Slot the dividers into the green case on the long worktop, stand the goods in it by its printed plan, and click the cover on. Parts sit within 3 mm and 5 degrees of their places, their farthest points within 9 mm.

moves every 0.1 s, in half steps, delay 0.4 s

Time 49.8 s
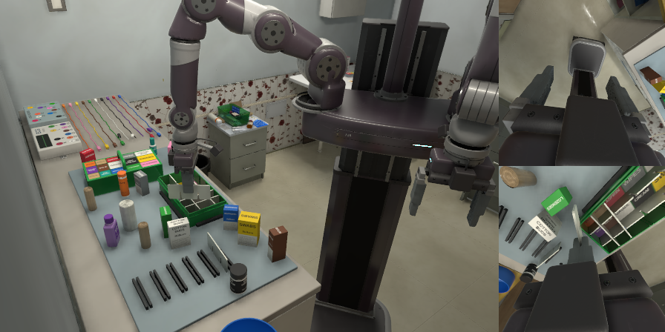C530 R459643465500600499496501600002e476516464 L595604387500600499404500529094e616487417

R494534556502476502500
R498524524
hold
hold
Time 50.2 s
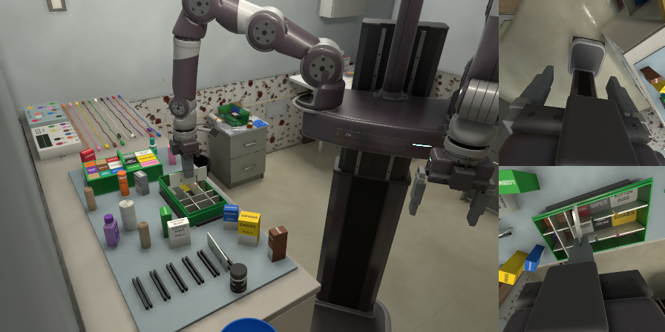C530 R456647490500600499450501587002e474520485 L595604387500600499404500529094e616487417

hold
R502506500
R502512502
R502518500502500500500
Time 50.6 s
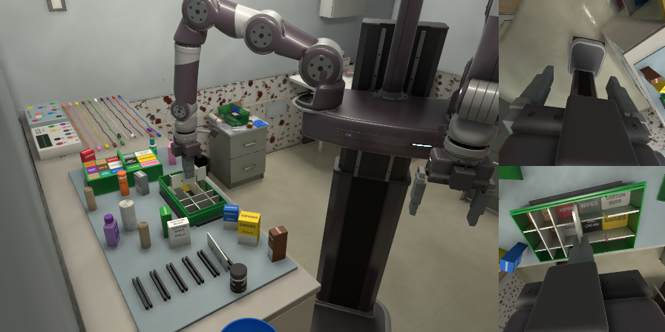C530 R455651495500600500445500583002e473525490 L595604387500600499404500529094e616487417

R502518500
R502518500
R502514500
R502508500
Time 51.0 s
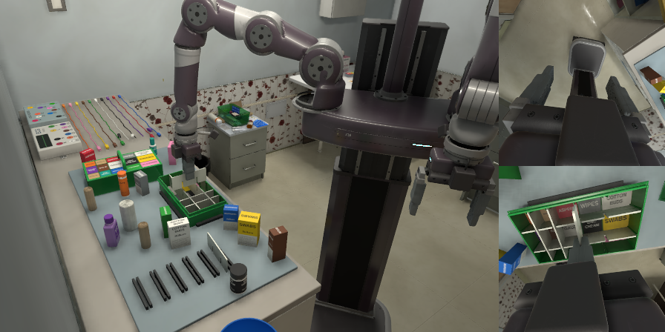C530 R455653495500600500445500583002e472527491 L595604387500600499404500529094e616487417

hold
hold
R502516500
R502530500
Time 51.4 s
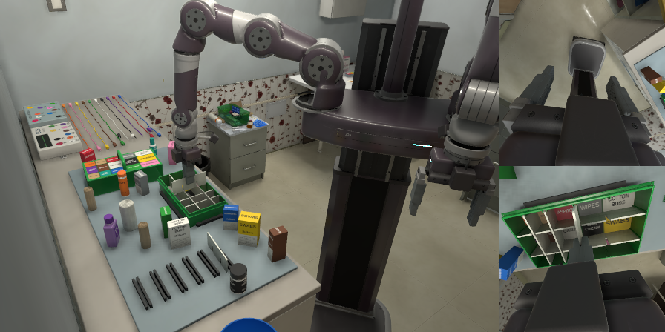C530 R455656495500600500445499583002e471530490 L595604387500600499404500529094e616487417

R502540500
R502542500
R502534500
R502524500
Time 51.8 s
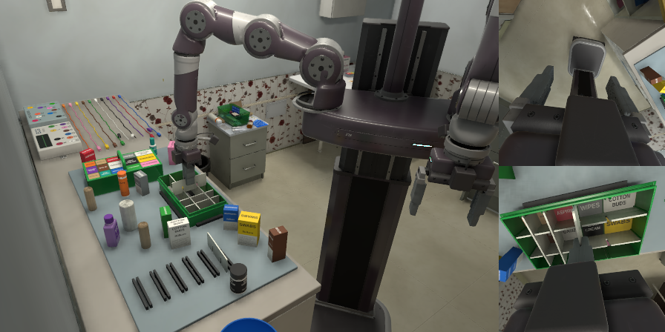C530 R455658495500600500445499583002e471531490 L595604387500600499404500529094e615487417

R502518500
R502516500
R502514500
R502512500
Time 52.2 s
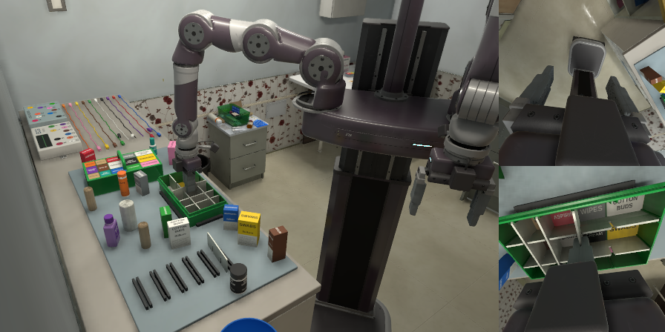C530 R455664495500600500445499583002e469538491 L595604387500600499404500529094e615487417

hold
hold
hold
R502506500498498500511
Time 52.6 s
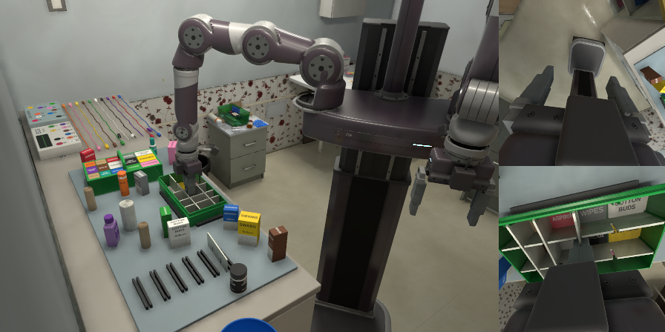C530 R455667495499600500445499583002e469540491 L595604387500600499404500529094e615487417

R502500500
R502496500500500500500
R500486500
R502470500
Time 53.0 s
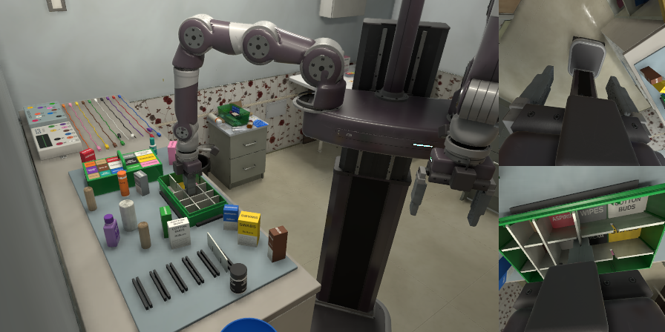C530 R455667495499600500445499583002e469540491 L595604387500600499404500529094e615487417

R504452498500498500500
R507424490500492500500
R512404477500484500500
R523416452500470500500
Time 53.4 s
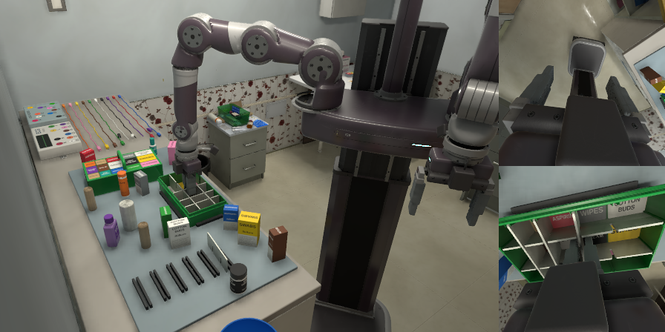C530 R455665495500600500445500583013e469539491 L594604387500600499404500529094e616487417

R535446422500454498500
R545482399500434498500
R550508385500422498500
R552520379500414498500
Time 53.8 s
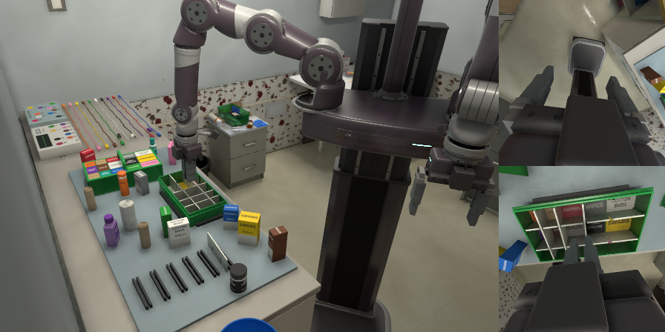C530 R456649492499600500438499579013e472526489 L595604387500600499404500529094e616487417

R554524381500412500500
R558524382500412500500
R558524382500414500500
R554524381500420500500
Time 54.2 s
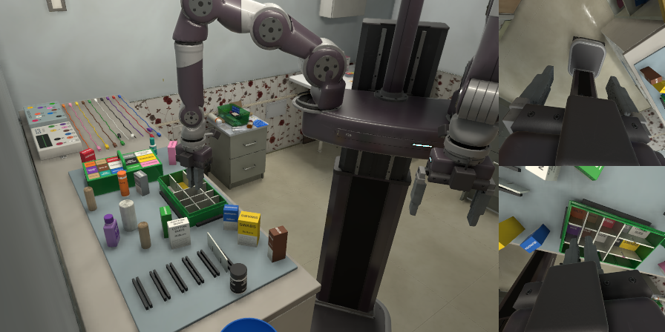C530 R465647470500600500409500541013e474519473 L595604387500600499404500529094e616487417

R552522389500430500500
R540516415498450500500
R528510444498470500500
R514504473498486500500
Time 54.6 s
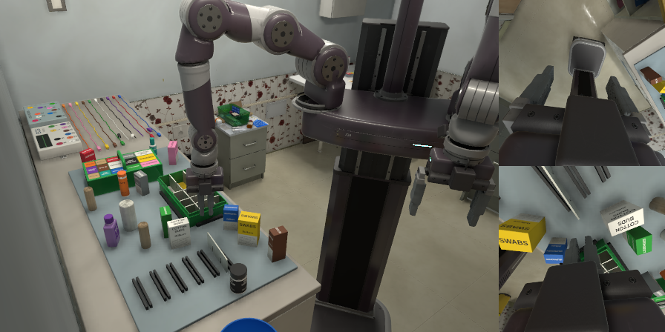C530 R475651445500600501402500481013e478523449 L595604387500600499404500529094e616487417

hold
hold
hold
R500512500
